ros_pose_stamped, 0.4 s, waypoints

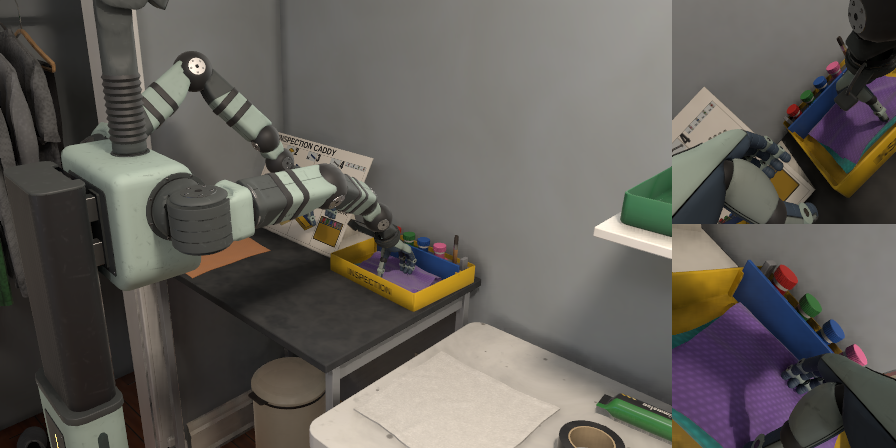R 683 -71 23, -8 7 -99, 100 -1 -8, 73, tips 13 -4 105, 18 82 105, 3 81 105, -11 83 102. L 585 91 150, 6 -12 -99, -100 1 -6, 49, tips 12 -9 104, 17 -70 106, 3 -71 105, -11 -71 102. Base. Camera -387 -1089 757, 60 70 -38, 76 -65 0
right_pose: {position: {x: 0.6830, y: -0.0710, z: 0.0231}, orientation: {x: -0.710, y: -0.702, z: 0.003, w: 0.055}}
right_gripper: {position: 0.0731}
right_thumb: {thumb_x: 0.0126, thumb_y: -0.0038, thumb_z: 0.1045}
right_index: {index_x: 0.0175, index_y: 0.0825, index_z: 0.1052}
right_middle: {middle_x: 0.0035, middle_y: 0.0813, middle_z: 0.1052}
right_ring: {ring_x: -0.0106, ring_y: 0.0831, ring_z: 0.1020}
left_pose: {position: {x: 0.5845, y: 0.0912, z: 0.1497}, orientation: {x: 0.702, y: -0.709, z: 0.065, w: 0.021}}
left_gripper: {position: 0.0492}
left_thumb: {thumb_x: 0.0124, thumb_y: -0.0086, thumb_z: 0.1042}
left_index: {index_x: 0.0175, index_y: -0.0702, index_z: 0.1056}
left_middle: {middle_x: 0.0030, middle_y: -0.0706, middle_z: 0.1051}
left_ring: {ring_x: -0.0107, ring_y: -0.0708, ring_z: 0.1024}
base: {forward: 0.0000, left: 0.0000, turn_left: 0.000}

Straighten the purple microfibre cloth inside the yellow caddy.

right_pose: {position: {x: 0.6848, y: -0.0712, z: 0.0220}, orientation: {x: -0.710, y: -0.702, z: 0.003, w: 0.055}}
right_gripper: {position: 0.0751}
right_thumb: {thumb_x: 0.0127, thumb_y: -0.0039, thumb_z: 0.1041}
right_index: {index_x: 0.0175, index_y: 0.0825, index_z: 0.1056}
right_middle: {middle_x: 0.0036, middle_y: 0.0852, middle_z: 0.1052}
right_ring: {ring_x: -0.0107, ring_y: 0.0838, ring_z: 0.1016}
left_pose: {position: {x: 0.5848, y: 0.0910, z: 0.1496}, orientation: {x: 0.702, y: -0.709, z: 0.060, w: 0.022}}
left_gripper: {position: 0.0493}
left_thumb: {thumb_x: 0.0122, thumb_y: -0.0091, thumb_z: 0.1041}
left_index: {index_x: 0.0174, index_y: -0.0701, index_z: 0.1055}
left_middle: {middle_x: 0.0031, middle_y: -0.0708, middle_z: 0.1051}
left_ring: {ring_x: -0.0107, ring_y: -0.0701, ring_z: 0.1024}
base: {forward: 0.0007, left: -0.0003, turn_left: 0.000}
